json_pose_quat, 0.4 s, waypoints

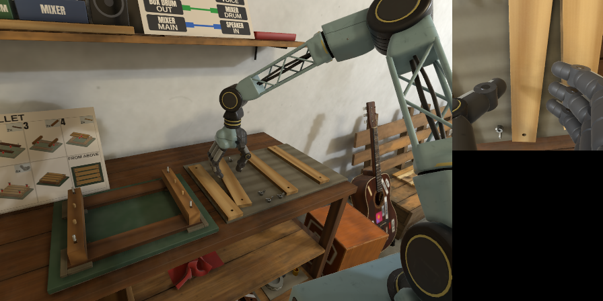R 698 168 64, 2 0 -100, 3 100 0, 59, tips 0 -42 176, 30 40 178, 0 40 178, -30 40 178. Base. Camera -59 470 546, 84 -32 -45, -33 -94 6
{"arm": {"position": [0.698, 0.168, 0.064], "rotation": [0.011, 0.013, 1.000, 0.000], "gripper": 0.059, "thumb": [0.000, -0.042, 0.176], "index": [0.030, 0.040, 0.178], "middle": [0.000, 0.040, 0.178], "ring": [-0.030, 0.040, 0.178]}, "base": [0.000, 0.000, 0.000]}

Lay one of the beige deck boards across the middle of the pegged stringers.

{"arm": {"position": [0.692, 0.169, 0.063], "rotation": [0.004, 0.014, 1.000, -0.001], "gripper": 0.060, "index": [0.030, 0.041, 0.178], "middle": [0.000, 0.041, 0.178], "ring": [-0.030, 0.041, 0.178]}}
